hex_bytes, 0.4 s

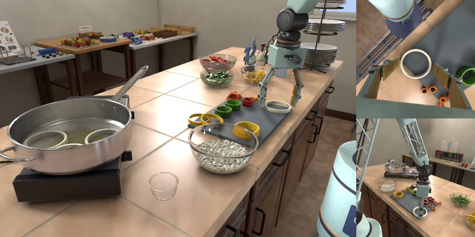R 433 453 1116, 0 100 0, -100 0 -8, 125. Base. Camera 493, 0 43 90, 100 0 0

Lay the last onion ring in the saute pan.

8047FE801800800800691800800800
